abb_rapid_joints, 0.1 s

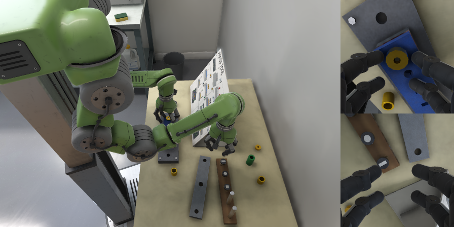R joints 4 -28 58 83 120 148 -17, 409 -220 151, 0 0 -100, -69 73 0, 35, tips 18 -26 146, 18 25 146, -18 25 146, -18 -26 147. L joints -35 -38 41 99 137 129 -61, 270 43 77, -5 -4 -100, 64 -77 0, 32, tips 18 24 147, 18 -24 147, -18 -24 147, -18 23 146. Torso joints 830. Base. Camera 113 -603 927, 17 62 -77, 94 -32 -5
T_ROB_R: MoveAbsJ [3.9,-28.4,57.6,83.2,119.9,147.9,-17.5], vmax, fine, tool0;
T_ROB_R: g_MoveTo 34.7;
T_ROB_R: Set_thumb [18.2,-25.5,146.2];
T_ROB_R: Set_index [18.4,25.2,146.4];
T_ROB_R: Set_middle [-18.4,25.0,146.3];
T_ROB_R: Set_ring [-18.4,-25.5,146.8];
T_ROB_L: MoveAbsJ [-35.4,-38.0,41.2,99.0,137.2,129.5,-60.8], vmax, fine, tool0;
T_ROB_L: g_MoveTo 31.6;
T_ROB_L: Set_thumb [18.5,24.0,146.6];
T_ROB_L: Set_index [18.4,-23.6,146.5];
T_ROB_L: Set_middle [-18.4,-23.5,146.6];
T_ROB_L: Set_ring [-18.4,23.3,146.3];
Set_torso [830.4];
Set_base [0.0,0.0,0.0];

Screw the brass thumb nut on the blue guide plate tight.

T_ROB_R: g_MoveTo 34.5;
T_ROB_R: Set_thumb [18.2,-25.6,146.1];
T_ROB_R: Set_index [18.4,25.3,146.3];
T_ROB_R: Set_middle [-18.4,25.1,146.3];
T_ROB_R: Set_ring [-18.4,-25.0,146.0];
T_ROB_L: MoveAbsJ [-35.3,-38.1,41.2,98.8,137.3,129.3,-61.8], vmax, fine, tool0;
T_ROB_L: g_MoveTo 25.1;
T_ROB_L: Set_thumb [18.5,18.0,146.6];
T_ROB_L: Set_index [18.4,-18.6,146.5];
T_ROB_L: Set_middle [-18.4,-17.5,146.6];
T_ROB_L: Set_ring [-18.4,18.3,146.3];
Set_base [-0.1,0.0,0.0];
